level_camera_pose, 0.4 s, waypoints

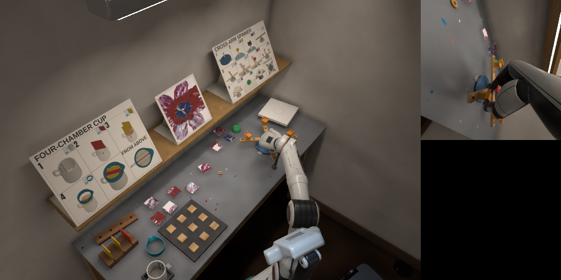R 351 1295 1254, 42 78 45, -75 3 66, 14, tips 21 41 176, 22 90 178, 9 64 89, -14 61 79, -31 59 72. Base. Camera 2202, 0 70 71, 100 0 0
R588824564542578545425503566014t500500500i500500500m500500500r500500500l500500500 B500500500

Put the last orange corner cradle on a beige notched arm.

R588824564542578545425503566015t500499500i500501500m500499500l501500501
